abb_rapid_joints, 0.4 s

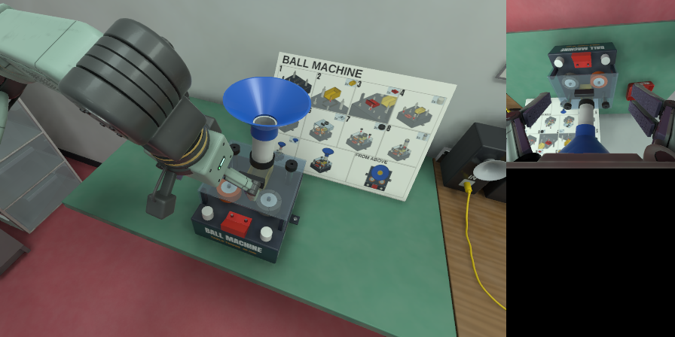R joints 4 120 61 117 74 103 82, 400 -380 224, 35 -19 -92, 48 88 0, 120. Torso joints 543. Base. Camera 131 -409 556, 66 -7 -75, -8 -100 3
MoveAbsJ [3.7,119.5,61.2,117.1,74.0,102.7,81.7], vmax, fine, tool0;
g_MoveTo 119.9;
Set_torso [543.3];
Set_base [0.0,0.0,0.0];

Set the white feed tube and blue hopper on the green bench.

MoveAbsJ [6.5,117.3,60.7,117.1,77.3,105.2,81.8], vmax, fine, tool0;
Set_base [0.0,0.1,0.0];
